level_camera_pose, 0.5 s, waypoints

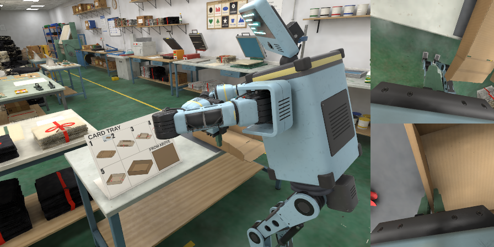R 105 629 1389, 0 100 1, 65 1 -76, 9. L 145 548 996, 12 99 9, 76 -14 64, 0. Base. Camera 1474, -2 40 92, 100 5 0
R526657597500600501565501424009 L536637499512599509576486564000 B500500500

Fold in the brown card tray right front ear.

R526661597500600500565500424000 L538639499512599509576485564000
